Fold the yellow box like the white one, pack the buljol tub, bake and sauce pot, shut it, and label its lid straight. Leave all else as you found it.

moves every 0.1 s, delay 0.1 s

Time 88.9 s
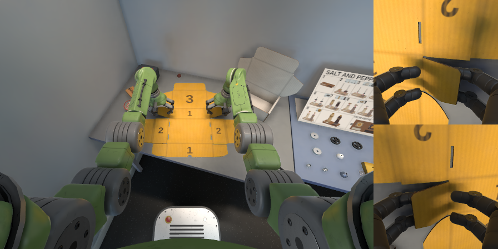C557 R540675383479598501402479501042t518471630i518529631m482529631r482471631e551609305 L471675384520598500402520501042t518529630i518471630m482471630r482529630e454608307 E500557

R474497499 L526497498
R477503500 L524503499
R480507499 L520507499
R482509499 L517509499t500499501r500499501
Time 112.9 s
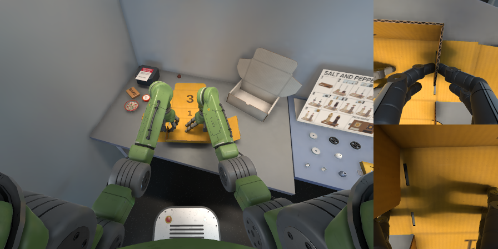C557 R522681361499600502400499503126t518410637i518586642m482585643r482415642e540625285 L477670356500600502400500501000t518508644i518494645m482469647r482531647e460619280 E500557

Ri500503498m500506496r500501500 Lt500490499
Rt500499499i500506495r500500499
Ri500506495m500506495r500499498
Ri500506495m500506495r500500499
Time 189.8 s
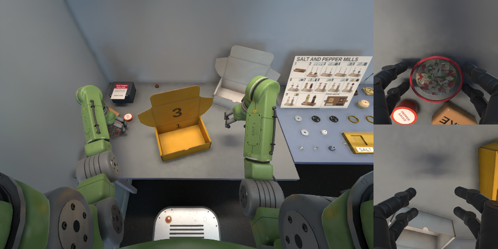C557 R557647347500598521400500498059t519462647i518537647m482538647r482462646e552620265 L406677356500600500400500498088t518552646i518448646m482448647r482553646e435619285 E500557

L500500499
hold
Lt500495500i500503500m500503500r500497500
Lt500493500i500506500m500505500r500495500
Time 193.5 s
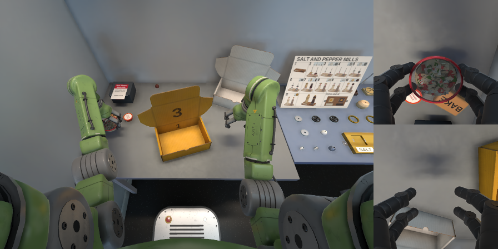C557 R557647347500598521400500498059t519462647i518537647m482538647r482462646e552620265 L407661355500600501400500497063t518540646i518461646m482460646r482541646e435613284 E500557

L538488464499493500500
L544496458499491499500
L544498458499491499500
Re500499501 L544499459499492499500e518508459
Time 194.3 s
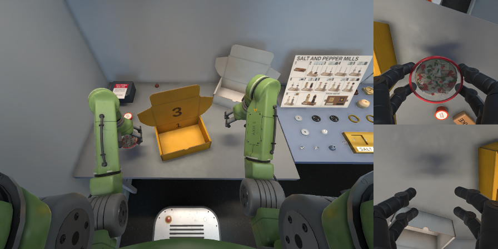C557 R557646348500598521400500498059t519462647i518537647m482538647r482462646e552619266 L441652327499600501403500476063t518540646i518461646m482460646r482541646e450612253 E500557

L558500510499499499500
L558500514
L558500514500499499500
L559500514
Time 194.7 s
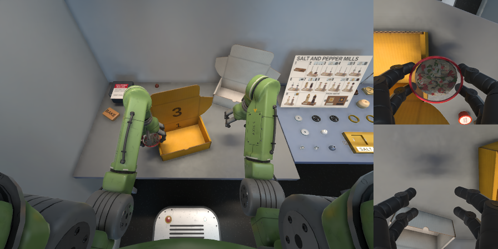C557 R557646348500598521400500498059t519462647i518537647m482538647r482462646e552619265 L466652330499600500404499473063t518540646i518461646m482460646r482541646e454609257 E500557

L557499513500499499500
L552499512
L542499510
L524500505
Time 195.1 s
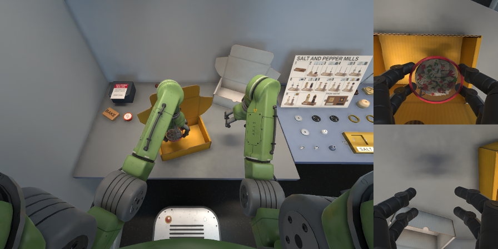C557 R557646347500598521400500498059t519462647i518537647m482538647r482462646e552619265 L490652336499600500404499472063t518540646i518461646m482460646r482541646e461606267 E500557

hold
hold
L499498499
L500500499
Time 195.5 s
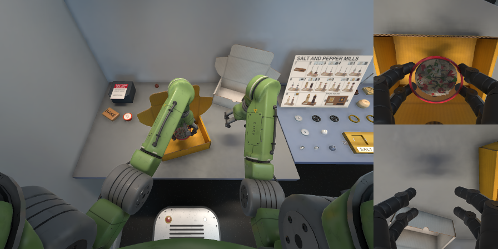C557 R557646347500598521400500498059t519462647i518537647m482538647r482462646e552619265 L496653338499600500404499472063t518540646i518461646m482460646r482541646e463606269 E500557

L500508500
L499517501
L498526502
L498531503
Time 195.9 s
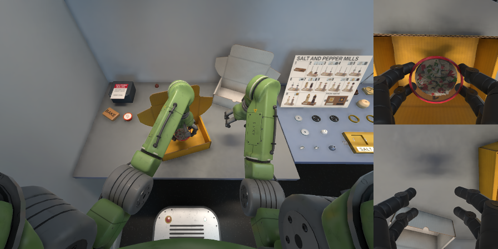C557 R557646347500598521400500498059t519462647i518537647m482538647r482462646e552619265 L496656338500600500404500472063t518540646i518461646m482460646r482541646e463608270 E500557

L498534503
L498532502
Re500499501 L499523501e500516500
L500513500
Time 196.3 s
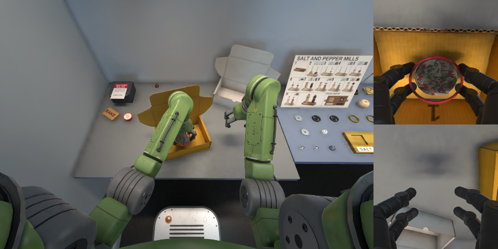C557 R557646347500598521400500498059t519462647i518537647m482538647r482462646e552619265 L495671340500600499404499472063t518540646i518461646m482460646r482541646e463614270 E500557

L500507500
L499504500
L499503499
hold
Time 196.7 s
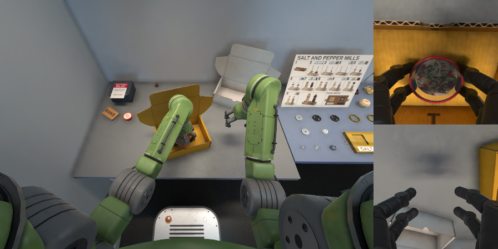C557 R557645347500598521400500498059t519462647i518537647m482538647r482462646e552618265 L495674340500600500404500472063t518540646i518461646m482460646r482541646e463616270 E500557

hold
Lt500493499i500510499m500511499r500489499
Lt500498500i500503500m500504500r500496500
Lt500501500i500499500m500499500r500501500
Li500499500m500499500r500501500
Lt500502500i500498500m500498500r500502500
Lt500502500i500498500m500498500r500502500
Lt500506500i500493500m500494500r500506500
Lt500507500i500491500m500492500r500507500
Li500493500m500494500r500505500
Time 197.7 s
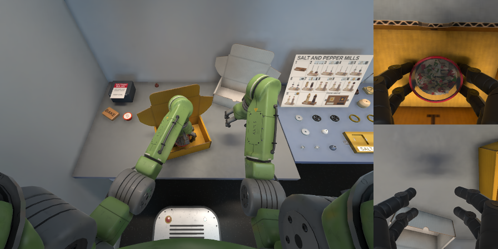C557 R557645347500598521400500498059t519462647i518537647m482538647r482462646e552618265 L495675340500600500404500472071t518544646i518457647m482456646r482545646e463617270 E500557

hold
hold
hold
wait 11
L500495499
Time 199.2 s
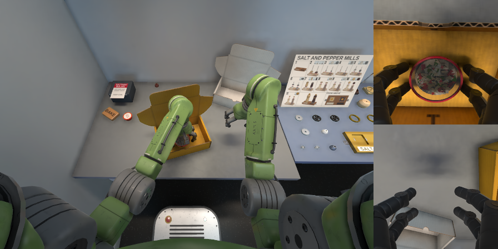C557 R557645347500598521400500498059t519462647i518537647m482538647r482462646e552618265 L495675340500600500404500472083t518550646i518451647m482451646r482549646e463617270 E500557

L500489498
L500478496
L500467495
L496459494500498500500
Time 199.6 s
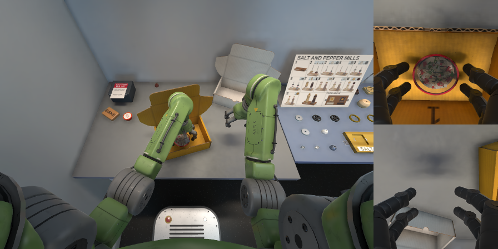C557 R557645347500598521400500498059t519462647i518537647m482538647r482462646e552618265 L495668339500600500404500472083t518550646i518451647m482451646r482549646e463615269 E500557

L489457492500496500500
L473468489500492500500
L454485486499487500500
L443496484499484500500
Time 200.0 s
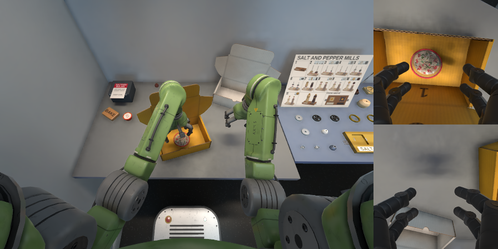C557 R557645347499598521400500498059t519462647i518537647m482538647r482462646e551618265 L487653336500600501407500464083t518550646i518451647m482451646r482549646e460607266 E500557

L440500484500482500500
L440501484500482501500
L440501484499483501500
L440500485499483501500
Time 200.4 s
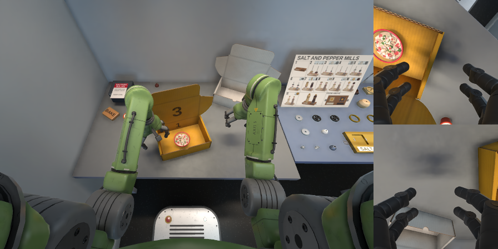C557 R557645347500598521400500498059t519462647i518537647m482538647r482462646e552618265 L462652329501600501419501441083t518550646i518451647m482451646r482549646e453609256 E500557

L440500485499482501500
L500500499500500500500
hold
hold
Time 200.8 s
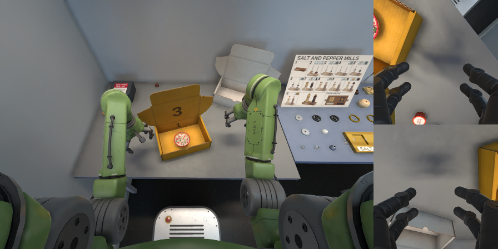C557 R558645348500598521400500498059t519462647i518537647m482538647r482462646e552618266 L452652327501600501425501434083t518550646i518450647m482451646r482550646e451610252 E500557

hold
hold
L498500498t500499500i500501500r500499500
L491505497500498500500t500505500i500495500m500495500r500505500
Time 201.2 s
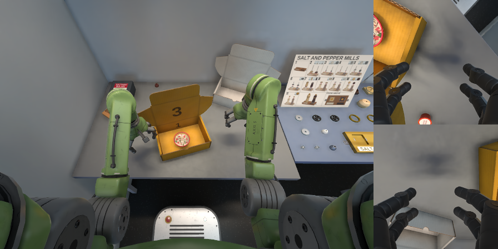C557 R557645347500598521400500498059t519462647i518537647m482538647r482462646e552618265 L452652327501600501425501434083t518550646i518450647m482451646r482550646e451610252 E500557

L483511495500496500500t500506500i500494500m500494500r500506500
L476516494500495500500
L470519494500493500500
L463516502501487500500
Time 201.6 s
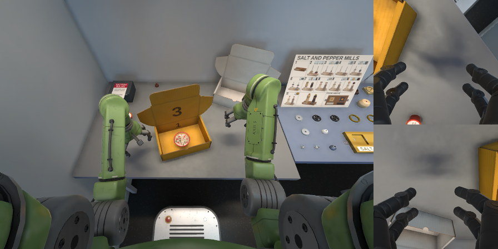C557 R557645347500598521400500498059t519462647i518537647m482538647r482462646e552618265 L444658325501600500429501429094t518555646i518445647m482445647r482555646e451613251 E500557

L458512513501480501500
L499499499500500500500
hold
hold
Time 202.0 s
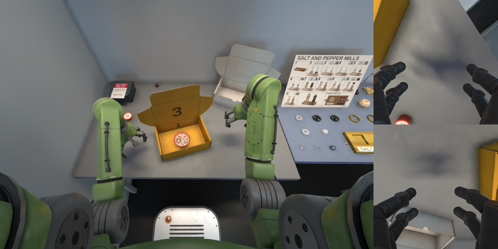C557 R557645347500598521400500498059t519462647i518537647m482538647r482462646e552618265 L440661325502600500432501426094t518555646i518445647m482445647r482555646e450615251 E500557

R500500500
hold
L500499499500500500500
L500499499
